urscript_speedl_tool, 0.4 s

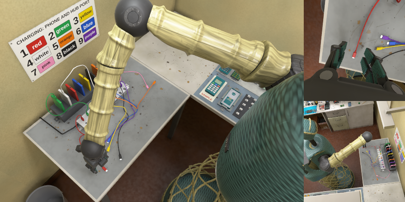R -168 1050 319, -5 100 5, 61 -1 79, 52. Camera 1117, 6 84 53, 100 -7 0

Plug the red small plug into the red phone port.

speedl(in_tool([-0.005, -0.002, 0.038, 0.00, 0.00, 0.00]), a=5)
rq_move(137)
